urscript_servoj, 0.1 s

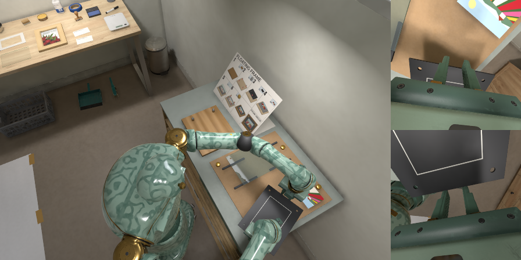R joints 104 15 -80 85 137 -128 51, 524 -44 115, -2 -2 -100, 91 -42 -1, 28. L joints 99 22 -68 64 128 -138 -24, 632 191 122, 1 3 -100, 91 -42 0, 28. Torso joints 240. Base. Camera 359 -254 1201, -18 52 -84, 96 29 -2
servoj([1.8125, 0.2674, -1.3977, 1.4893, 2.3893, -2.2278, 0.8878]) # right
rq_move(191) # right
servoj([1.7249, 0.3914, -1.1800, 1.1129, 2.2341, -2.4101, -0.4207]) # left
rq_move(191) # left
set_torso([0.240])
set_base([0.000, 0.000, 0.0000])

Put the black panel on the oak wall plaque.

servoj([1.8050, 0.2635, -1.3806, 1.4901, 2.3677, -2.2099, 0.8837]) # right
servoj([1.7234, 0.3838, -1.1749, 1.1129, 2.2576, -2.4006, -0.4203]) # left
set_base([0.000, -0.001, 0.0148])
